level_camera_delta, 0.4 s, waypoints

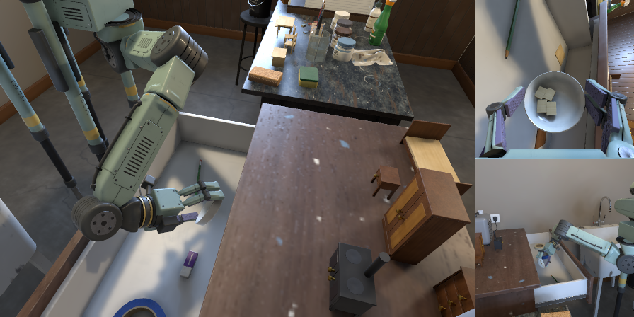R -54 562 380, 73 50 47, 51 -85 10, 98. Camera 658, 3 72 69, 100 -4 0

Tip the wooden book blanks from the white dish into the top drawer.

R500499500432454457487
